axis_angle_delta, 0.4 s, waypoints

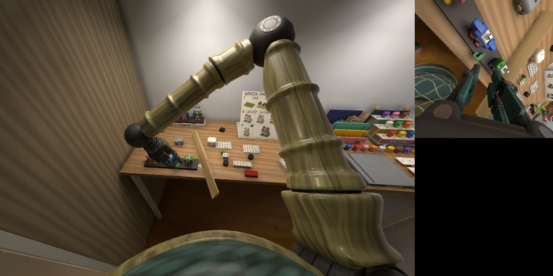R 573 4 865, 14 -40 -90, 26 -86 43, 26. Base. Head -16 41. Camera 130 -25 1376, 72 -21 -66, -28 -96 0

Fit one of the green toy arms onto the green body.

position: -0.1 -0.2 -2.2; rotation: -0.49 -0.31 0.81 38.3
base: 0.0 0.0 0.0
head: 0.2 0.0
